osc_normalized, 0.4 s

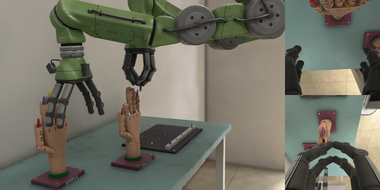R 387 212 1069, -2 20 -98, -100 -8 0, 0, tips 19 -6 146, 18 8 146, -18 6 146, -18 -5 146. L 424 449 1007, 0 0 -100, 0 -100 0, 126, tips 18 74 147, 18 -74 147, -18 -74 147, -18 74 147. Base. Camera -144 1014 1185, 53 -83 -16, -84 -54 -3

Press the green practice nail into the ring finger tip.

[0.065, 0.054, 0.028, 0.000, 0.000, 0.000, 1.00, 0.000, 0.000, 0.000, 0.000, 0.000, 0.000, 0.000, 0.000, 0.000, 0.000, 0.000, 0.000, 0.000, 0.000, 0.000, 0.000, 0.000, 0.000, -1.00, 0.000, 0.000, 0.000, 0.000, 0.000, 0.000, 0.000, 0.000, 0.000, 0.000, 0.000, 0.000, 0.000, 0.000, 0.000]
